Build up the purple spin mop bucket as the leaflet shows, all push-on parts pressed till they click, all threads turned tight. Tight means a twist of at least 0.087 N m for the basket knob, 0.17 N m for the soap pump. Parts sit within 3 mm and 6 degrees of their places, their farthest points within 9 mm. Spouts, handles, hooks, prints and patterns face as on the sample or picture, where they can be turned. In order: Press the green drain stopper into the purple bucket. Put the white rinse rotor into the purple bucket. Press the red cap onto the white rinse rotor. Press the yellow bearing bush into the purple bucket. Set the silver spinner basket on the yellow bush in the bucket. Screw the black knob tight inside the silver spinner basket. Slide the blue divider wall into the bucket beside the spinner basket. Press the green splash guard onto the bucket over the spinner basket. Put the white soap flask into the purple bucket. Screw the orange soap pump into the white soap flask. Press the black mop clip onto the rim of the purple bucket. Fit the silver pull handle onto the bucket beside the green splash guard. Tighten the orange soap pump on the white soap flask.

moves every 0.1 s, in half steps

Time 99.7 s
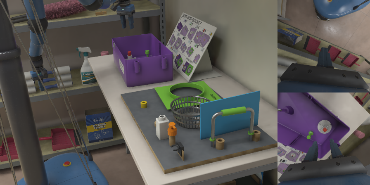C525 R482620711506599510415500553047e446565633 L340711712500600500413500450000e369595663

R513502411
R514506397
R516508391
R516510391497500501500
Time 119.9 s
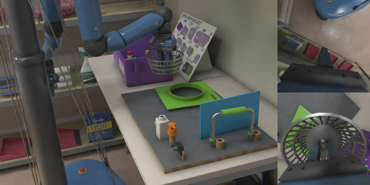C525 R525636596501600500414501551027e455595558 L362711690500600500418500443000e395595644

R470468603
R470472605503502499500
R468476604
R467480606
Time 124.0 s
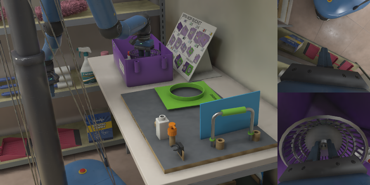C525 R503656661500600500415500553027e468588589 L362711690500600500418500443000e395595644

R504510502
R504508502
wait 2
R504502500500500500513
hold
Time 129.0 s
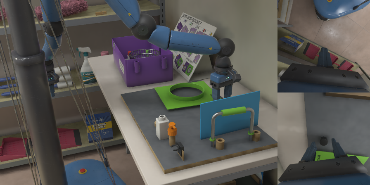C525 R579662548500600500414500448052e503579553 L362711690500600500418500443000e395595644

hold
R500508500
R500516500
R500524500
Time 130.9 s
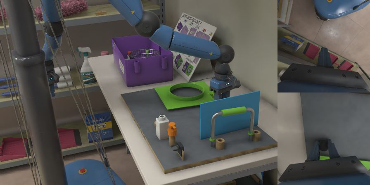C525 R580668549500600500414500449029e506578553 L362711690500600500418500443000e395595644

R475460535498478499500
R460458559501470498500
R450462576501466498500
R444466584500464500500
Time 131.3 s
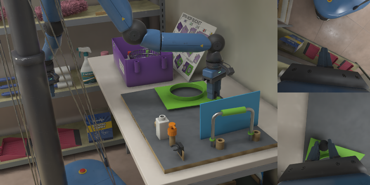C525 R572659561502600500427501432029e492586557 L362711690500600500418500443000e395595644

R444468584500464500500
R445468582501464498500
R445466582503464499500
R445462582502464501500
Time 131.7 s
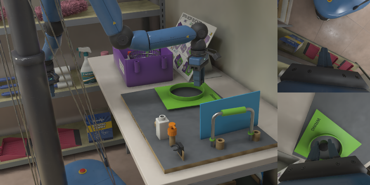C525 R560651579503600500448502415029e480591562 L362711690500600500418500443000e395595644

R446460581500464500500
R446460581500464500500
R446460581502464501500
R446460581502464501500
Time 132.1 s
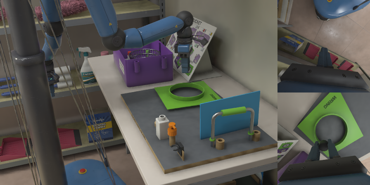C525 R547642597503600501474502404029e473593565 L362711690500600500418500443000e395595644

R446462581500464500500
R446464581500464500500
R445466582501464503500
R444470584501464503500
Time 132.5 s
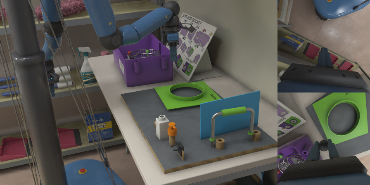C525 R535634615503600502501502400029e470593569 L362711690500600500418500443000e395595644

R443478586500464500500
R441486585500464500500
R441494585499464502500
R441502585499466502500
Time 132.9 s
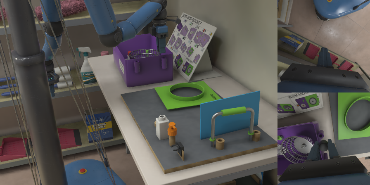C525 R522631634502600501529501404029e469592575 L362711690500600500418500443000e395595644

R441508585501466503500
R442518583501464503500
R446528581500464500500
R452542571500466500500
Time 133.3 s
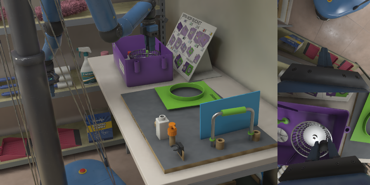C525 R509635652501600501553500416029e468589584 L362711690500600500418500443000e395595644

R462554555499470502500
R476548533499478502500
R492534514500486500500
R499518502
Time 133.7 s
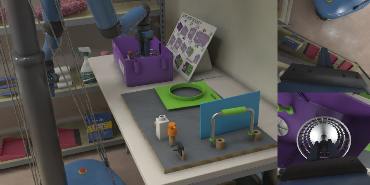C525 R503645661500600500568500426029e468588589 L362711690500600500418500443000e395595644

R501506498502498501500
hold
hold
hold
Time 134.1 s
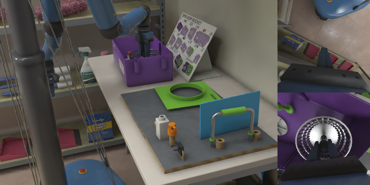C525 R503646661500600500568500427029e468588589 L362711690500600500418500443000e395595644

R498510499
R496520498
R496524498
R498522499
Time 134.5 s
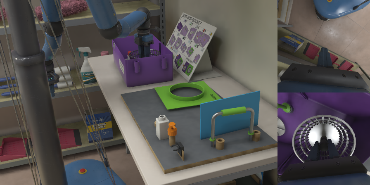C525 R503650661500600500568500427029e468588589 L362711690500600500418500443000e395595644

R501518498
R500512500
R500506500
hold
hold
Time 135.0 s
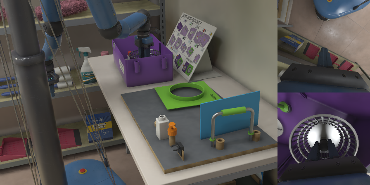C525 R503652660500600500568500427029e468588589 L362711690500600500418500443000e395595644

R500502500500544500500
R500502500500588500500
R500502500500604500500
R500502500500606500500
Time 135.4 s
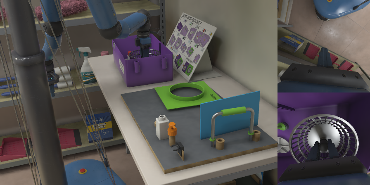C525 R503652660500600500522500403029e468588588 L362711690500600500418500443000e395595644

R500502500500606500500
R500502500498606499500
R500502500500608500500
R500502500500608500500
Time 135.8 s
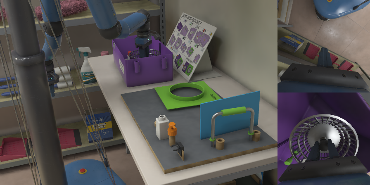C525 R503652660500600500445501416029e468588588 L362711690500600500418500443000e395595644

R500502500499606502500
R500500500500606500500
R499500502500606500500
R499500502500606500500
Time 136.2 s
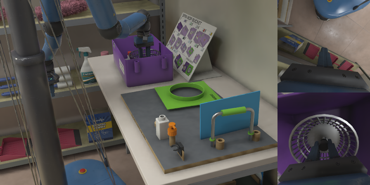C525 R503652660500600500402500482029e468588589 L362711690500600500418500443000e395595644

R500500500500606500500
R502500501500606500500
R502500501500604500500
R502500501500604500500
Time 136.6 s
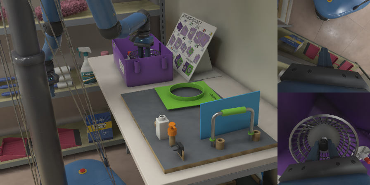C525 R503652660500600500419500559029e468588589 L362711690500600500418500443000e395595644

R501500503500606500500
R499500502500606500500
R502500501500606500500
R502500501500604500500
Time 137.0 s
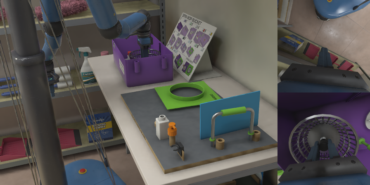C525 R503652660500600500487500599029e468588589 L362711690500600500418500443000e395595644

R502500501501604498500
R502500501501606498500
R502500501500606500500
R500500500500606500500
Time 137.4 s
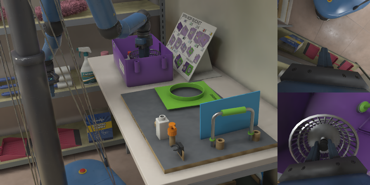C525 R503652660500600500562500578029e468588589 L362711690500600500418500443000e395595644

R500500500500606500500
R500500500500604500500
R500500500500604500500
R500500500500598500510
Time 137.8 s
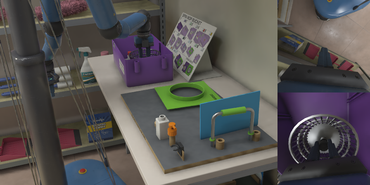C525 R503652660500600500600500510029e468588589 L362711690500600500418500443000e395595644

R500500500500562500509
hold
hold
hold
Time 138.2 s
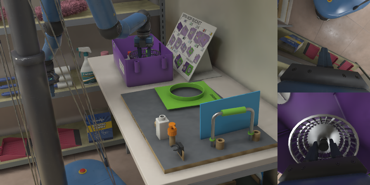C525 R503652660500600500598500482038e468588589 L362711690500600500418500443000e395595644

hold
R500498500500494500500
R500498500500458500500
R500500500500418500500
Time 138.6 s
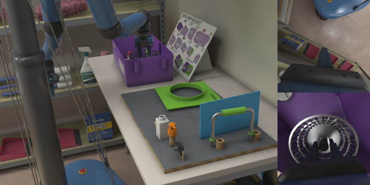C525 R503652661500600500600500496038e468588589 L362711690500600500418500443000e395595644

R500500500500400500500
R500500500500398500500
R500500500500398500500
R500500500500398500500
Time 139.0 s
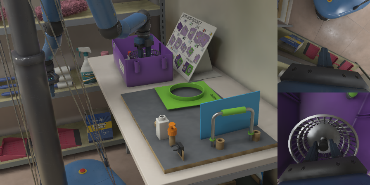C525 R503652661500600500574500567038e468588589 L362711690500600500418500443000e395595644

R500498500500398500500
R500498500500396500500
R500500500500396500500
R500500500500398500500
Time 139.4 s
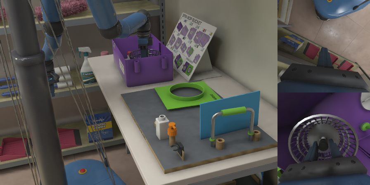C525 R503652661500600500505500600038e468588589 L362711690500600500418500443000e395595644

R500500500500398500500
R500500500500398500500
R498500499500398500500
R499500497500398500500
